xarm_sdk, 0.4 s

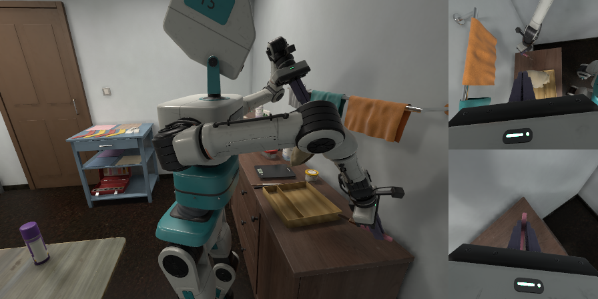R 623 14 73, 47 23 -85, -31 -86 -41, 11. L 374 172 460, 50 -30 -82, -80 -52 -29, 2. Base. Camera 291 -664 588, -26 90 -35, 96 27 -2
right.set_servo_cartesian([623.5, 13.6, 73.5, -154.3, -19.5, -29.2])
right.set_gripper_position(73)
left.set_servo_cartesian([373.6, 172.3, 459.8, -160.2, -29.8, -66.9])
left.set_gripper_position(12)
base.move(0.0, 0.0, 0.0)

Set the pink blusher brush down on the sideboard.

right.set_servo_cartesian([648.7, 24.0, 64.6, -165.4, -30.9, -18.2])
right.set_gripper_position(0)
left.set_servo_cartesian([373.6, 172.2, 460.0, -160.2, -29.8, -66.9])
left.set_gripper_position(5)
